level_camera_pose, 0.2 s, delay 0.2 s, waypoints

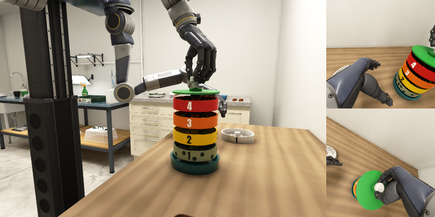R 96 3 575, -18 98 13, 78 22 -58, 24, tips 15 28 124, 21 67 126, 4 68 126, -12 61 122, -28 63 109. L 160 127 728, -27 71 -65, -92 0 38, 96, tips 15 12 123, 21 -106 124, 4 -106 125, -13 -107 122, -28 -104 102. Base. Camera 268, 0 16 99, 100 1 0
R524501394482598513578522442024t500500500i500500500m500500500r500500500l500500500 L540532432473571435408500538096t500500500i500500500m500500500r500500500l500500500 B500500500

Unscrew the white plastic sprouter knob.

R523501394478597495595523523010t502528490i500482495m500492497r500501500l500501500 L540532432473571435408500539096 B500501500
